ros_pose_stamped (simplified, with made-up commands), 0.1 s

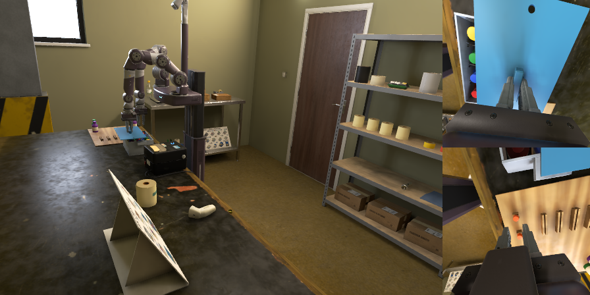R 256 -103 1004, -1 1 -100, 100 -1 -1, 28. L 396 125 1026, 0 -1 -100, 100 -4 0, 15. Base. Camera 833 2115 1622, -48 -81 -33, -87 49 5
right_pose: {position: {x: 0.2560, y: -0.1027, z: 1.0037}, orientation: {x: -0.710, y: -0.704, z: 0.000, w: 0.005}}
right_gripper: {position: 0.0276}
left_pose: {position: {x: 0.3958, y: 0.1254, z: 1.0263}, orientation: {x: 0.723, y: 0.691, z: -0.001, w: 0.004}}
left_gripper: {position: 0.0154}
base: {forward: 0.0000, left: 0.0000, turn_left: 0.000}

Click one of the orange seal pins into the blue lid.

right_pose: {position: {x: 0.2536, y: -0.1044, z: 0.9751}, orientation: {x: -0.707, y: -0.707, z: -0.003, w: 0.002}}
left_pose: {position: {x: 0.3556, y: 0.1247, z: 1.0196}, orientation: {x: 0.722, y: 0.692, z: -0.006, w: 0.002}}
left_gripper: {position: 0.0003}
